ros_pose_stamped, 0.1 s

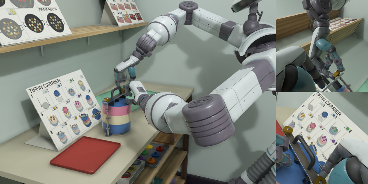R 706 -21 197, -1 1 -100, 93 36 0, 9, tips 21 37 153, 23 79 154, 9 54 88. L 664 78 181, 66 -51 -55, -32 48 -82, 4, tips 21 -41 153, 24 -75 155, 9 -54 93. Base. Camera 280 1416 635, 23 -93 -29, -97 -24 1
right_pose: {position: {x: 0.7058, y: -0.0208, z: 0.1974}, orientation: {x: -0.564, y: -0.826, z: -0.003, w: 0.008}}
right_gripper: {position: 0.0093}
right_thumb: {thumb_x: 0.0207, thumb_y: 0.0368, thumb_z: 0.1530}
right_index: {index_x: 0.0234, index_y: 0.0787, index_z: 0.1543}
right_middle: {middle_x: 0.0090, middle_y: 0.0542, middle_z: 0.0883}
left_pose: {position: {x: 0.6639, y: 0.0782, z: 0.1810}, orientation: {x: -0.314, y: 0.824, z: -0.403, w: 0.246}}
left_gripper: {position: 0.0037}
left_thumb: {thumb_x: 0.0206, thumb_y: -0.0407, thumb_z: 0.1531}
left_index: {index_x: 0.0238, index_y: -0.0752, index_z: 0.1548}
left_middle: {middle_x: 0.0086, middle_y: -0.0544, middle_z: 0.0929}
base: {forward: 0.0000, left: 0.0000, turn_left: 0.000}

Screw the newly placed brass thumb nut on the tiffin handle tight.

right_pose: {position: {x: 0.7069, y: -0.0198, z: 0.1975}, orientation: {x: -0.721, y: -0.693, z: -0.003, w: 0.003}}
right_gripper: {position: 0.0000}
right_thumb: {thumb_x: 0.0226, thumb_y: 0.0472, thumb_z: 0.1507}
right_index: {index_x: 0.0245, index_y: 0.0708, index_z: 0.1523}
right_middle: {middle_x: 0.0090, middle_y: 0.0542, middle_z: 0.0843}
left_pose: {position: {x: 0.6647, y: 0.0783, z: 0.1741}, orientation: {x: -0.315, y: 0.824, z: -0.402, w: 0.244}}
left_gripper: {position: 0.0204}
left_thumb: {thumb_x: 0.0220, thumb_y: -0.0239, thumb_z: 0.1557}
left_index: {index_x: 0.0232, index_y: -0.0754, index_z: 0.1550}
left_middle: {middle_x: 0.0080, middle_y: -0.0544, middle_z: 0.0932}
base: {forward: -0.0001, left: 0.0000, turn_left: 0.000}
